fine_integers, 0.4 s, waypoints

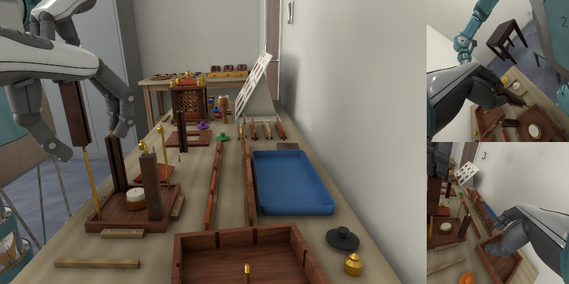R 423 -206 1058, 2 36 -93, 74 62 26, 47, tips 15 16 124, 24 78 126, 6 78 126. L 317 -51 1117, 1 -3 -100, 5 100 -3, 18, tips 16 -31 124, 24 -64 125, 6 -64 125. Base. Camera 590 -494 1153, -9 94 -34, 100 8 -5
42258,-20597,105835,-12061,-27143,-5185,4678,1491,1619,12413,2402,7797,12557,630,7796,12561,31679,-5096,111665,713,31339,-433,1792,1578,-3115,12379,2350,-6428,12491,642,-6387,12474,0,0,0

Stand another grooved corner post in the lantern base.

42249,-20592,105859,-12059,-27144,-5187,4734,1502,1594,12413,2399,7850,12552,625,7847,12555,31703,-5256,110872,711,31282,-339,289,1748,-4785,11866,2240,-5619,12240,606,-5674,12183,-9,15,-1
